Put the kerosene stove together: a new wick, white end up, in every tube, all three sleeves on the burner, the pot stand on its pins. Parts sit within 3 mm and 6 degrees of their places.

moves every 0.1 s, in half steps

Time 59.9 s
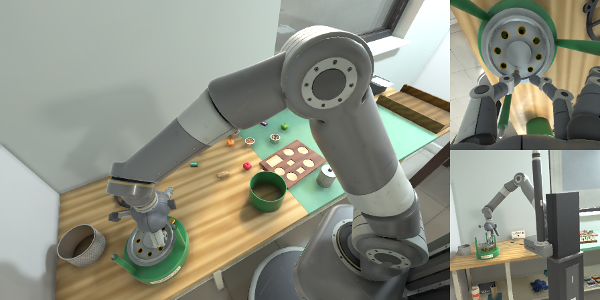C546 R449657316496600506478494597016t500479675i530622659m500519678r470623659e533533316

R501490503
R501468503t500499501
R504436506
R513414515t500501500
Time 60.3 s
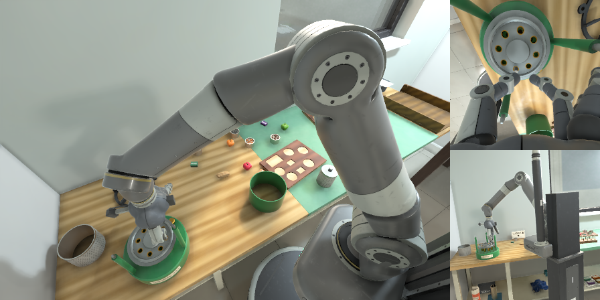C546 R449652317496600506478494597018t500478676i530624657m500519678r470625657e537530314

R527412536
R540424555
R552446570
R561468579
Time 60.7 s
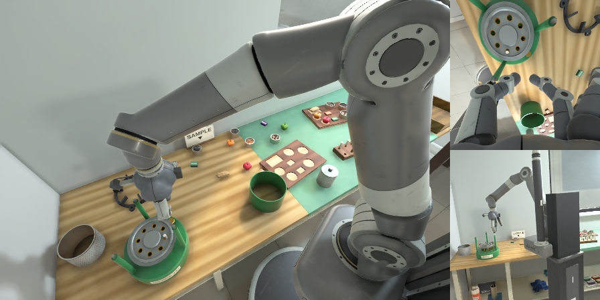C546 R457633328496600506478493597017t500479676i530624657m500519678r470625657e550523313

R566486584501498498500
R570496583501496498500
R571500582
R574500581498498499500
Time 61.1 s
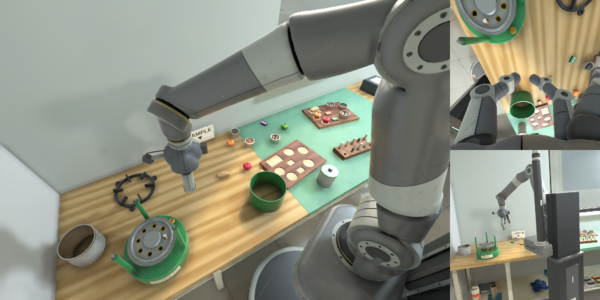C546 R473631346496600506477493597017t500479676i530624657m500519678r470625657e560520313

R575500579498496499500
R578500578499496497500
R579500574499496497500
R580500573501496498500
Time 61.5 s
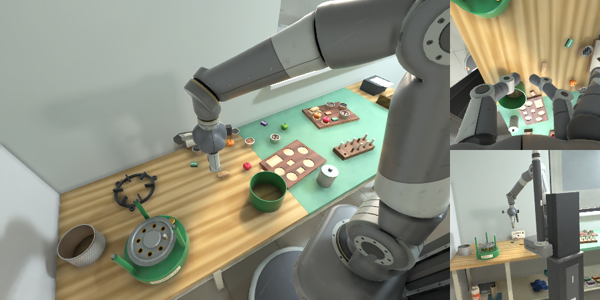C546 R490631363496600504473495596017t500479676i530624657m500519678r470625657e567518313

R581500571501494498500
R585500568499494497500
R586500566499496497500
R586500565498496499500
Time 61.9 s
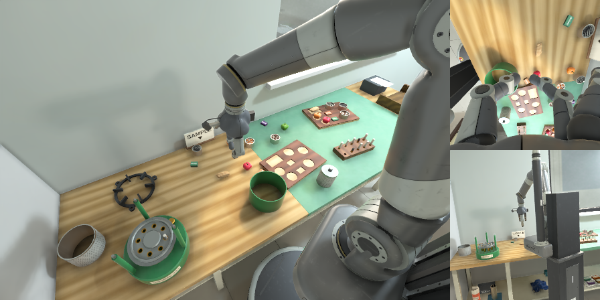C546 R508631378497600504469495595017t500479676i530624657m500519678r470625657e572517313

R587500563498496499500
R590500562501496498500
R592500558501496498500
R593500555499496497500
